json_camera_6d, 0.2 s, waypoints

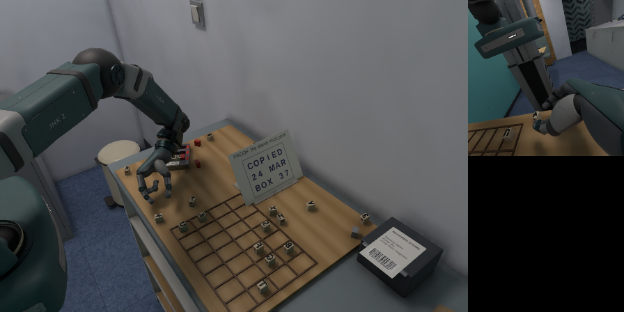R -199 107 891, 37 85 -36, -93 32 -20, 17, tips 15 25 125, 15 69 126, 6 44 74. Base. Camera 655, -6 -81 -58
{"arm": {"position": [-0.199, 0.107, 0.891], "rotation": [0.059, -0.410, -0.910, -0.926, 0.319, -0.204], "gripper": 0.017, "thumb": [0.015, 0.025, 0.125], "index": [0.015, 0.069, 0.126], "middle": [0.006, 0.044, 0.074]}, "base": [0.000, 0.000, 0.000]}

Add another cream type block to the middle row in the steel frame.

{"arm": {"position": [-0.199, 0.113, 0.891], "rotation": [0.065, -0.419, -0.906, -0.928, 0.309, -0.209], "gripper": 0.016, "thumb": [0.015, 0.025, 0.125], "index": [0.015, 0.069, 0.126], "middle": [0.006, 0.044, 0.073]}, "base": [0.000, 0.000, 0.000]}
